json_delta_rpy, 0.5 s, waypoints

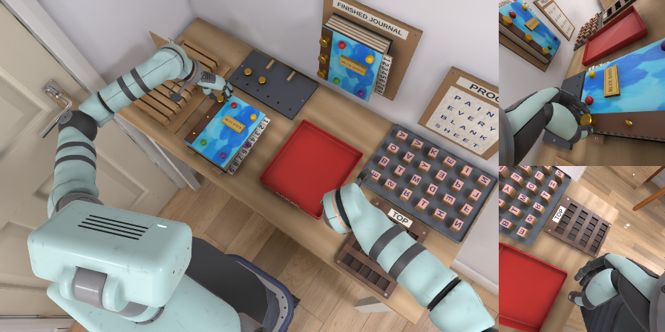R 391 -156 168, 28 65 -71, -28 -65 -70, 19, tips 12 24 104, 20 55 105, 5 56 105. L 548 278 63, -1 1 -100, -59 80 1, 15, tips 11 -26 103, 21 -53 105, 4 -53 104. Base. Camera 163 -223 1029, 24 29 -92, 54 -83 -12

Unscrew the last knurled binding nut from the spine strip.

{"right": {"position": {"x": 0.3, "y": -0.3, "z": 0.2}, "rotation": {"roll": 0.0, "pitch": -0.1, "yaw": 0.0}, "grip": 0.25, "thumb": {"thumb_x": -0.2, "thumb_y": -0.2, "thumb_z": 0.0}, "index": {"index_x": 0.2, "index_y": 0.5, "index_z": 0.3}, "middle": {"middle_x": 0.0, "middle_y": 0.2, "middle_z": 0.1}}, "left": {"position": {"x": -0.2, "y": -1.3, "z": 0.6}, "rotation": {"roll": -0.3, "pitch": -0.4, "yaw": 63.1}, "grip": 0.01, "thumb": {"thumb_x": 4.6, "thumb_y": -14.1, "thumb_z": -4.8}, "index": {"index_x": -1.9, "index_y": 8.7, "index_z": -2.9}, "middle": {"middle_x": 1.4, "middle_y": 7.3, "middle_z": -2.9}}}
